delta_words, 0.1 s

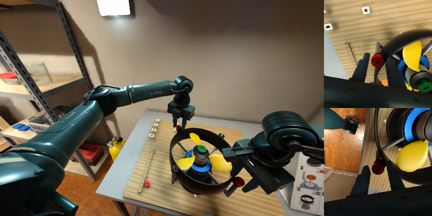R 237 358 157, -1 100 2, -25 -2 97, 33. L 83 360 396, 1 100 -2, 80 -2 -59, 34. Base. Camera 583, 0 54 84, 100 0 0

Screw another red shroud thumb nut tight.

R right 0 tipaway 1 ccw 27 tipright 1 L right 0 ccw 27
